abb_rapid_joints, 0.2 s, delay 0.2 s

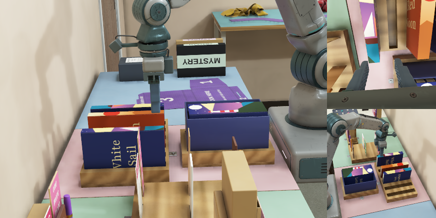R joints -27 20 0 98 -1 61 26, 512 224 990, 0 0 -100, 2 -100 0, 46. Torso joints 459. Camera 459 1358 1379, 3 -94 -33, -100 -2 -4
MoveAbsJ [-26.8,20.4,0.3,98.4,-0.5,60.7,26.3], vmax, fine, tool0;
g_MoveTo 45.6;
Set_torso [459.1];

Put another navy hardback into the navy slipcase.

MoveAbsJ [-27.2,24.8,0.5,91.6,-0.6,62.7,26.8], vmax, fine, tool0;
